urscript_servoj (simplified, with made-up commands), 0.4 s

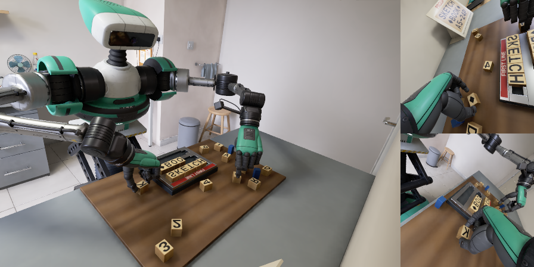R joints 109 61 -98 104 129 -65 -63, 470 -144 35, -2 7 -100, -13 99 7, 16, tips 15 25 124, 15 68 126, 7 44 74, -10 41 66, -22 40 59. L joints 106 43 -88 87 96 -62 -8, 608 116 54, -5 6 -100, -63 78 8, 23, tips 16 -20 125, 15 -74 126, 6 -43 74, -10 -40 66, -21 -39 60. Torso joints 169. Base. Camera 910 -423 429, -60 68 -41, 71 69 10
right: servoj([1.9108, 1.0597, -1.7042, 1.8163, 2.2511, -1.1429, -1.1008])
right: rq_move(214)
right: set_thumb([0.015, 0.025, 0.124])
right: set_index([0.015, 0.068, 0.126])
right: set_middle([0.007, 0.044, 0.074])
right: set_ring([-0.010, 0.041, 0.066])
right: set_little([-0.022, 0.040, 0.059])
left: servoj([1.8416, 0.7530, -1.5304, 1.5123, 1.6790, -1.0798, -0.1463])
left: rq_move(194)
left: set_thumb([0.016, -0.020, 0.125])
left: set_index([0.015, -0.074, 0.126])
left: set_middle([0.006, -0.043, 0.074])
left: set_ring([-0.010, -0.040, 0.066])
left: set_little([-0.021, -0.039, 0.060])
set_torso([0.169])
set_base([0.000, 0.000, 0.0000])

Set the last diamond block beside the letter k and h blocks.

right: servoj([1.9254, 1.0693, -1.7040, 1.8446, 2.2307, -1.1173, -1.0485])
right: rq_move(255)
right: set_thumb([0.017, 0.043, 0.119])
right: set_index([0.018, 0.049, 0.120])
right: set_middle([0.007, 0.044, 0.071])
right: set_ring([-0.010, 0.041, 0.063])
right: set_little([-0.021, 0.040, 0.057])
left: servoj([1.8419, 0.7539, -1.5303, 1.5136, 1.6790, -1.0798, -0.1459])
left: rq_move(193)
left: set_thumb([0.016, -0.021, 0.125])
left: set_index([0.015, -0.073, 0.126])
set_base([0.000, 0.000, 0.0004])
